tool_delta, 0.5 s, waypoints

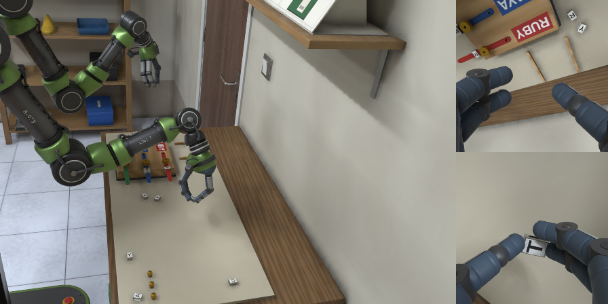R -27 804 1081, -14 98 -17, -92 -6 38, 12, tips 0 -15 145, 12 10 145, -12 19 147. L -223 648 1587, 23 96 -18, 28 11 95, 35, tips 0 27 145, 12 -25 147, -12 -26 146. Base. Camera 957, 5 51 86, 100 -10 0

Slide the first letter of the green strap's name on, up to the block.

R456660552513505433488t500506498i500498500m500491498 L500500500500500500501t500499500i500500500m500499501
